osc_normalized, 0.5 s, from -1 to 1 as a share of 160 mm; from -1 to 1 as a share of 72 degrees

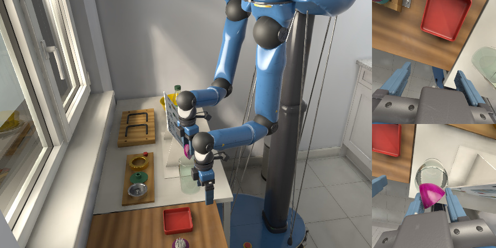R 374 176 211, 0 0 -100, 42 -91 0, 47. L 339 366 138, 0 0 -100, 16 -99 0, 94. Base. Camera 444 1197 925, -5 -86 -50, -99 10 -6

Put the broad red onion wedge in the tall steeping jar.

[-0.003, 0.005, -0.147, 0.000, 0.000, 0.000, 0.05, 0.000, 0.000, 0.000, 0.000, 0.000, 0.000, -1.00, 0.000, 0.000, 0.000]
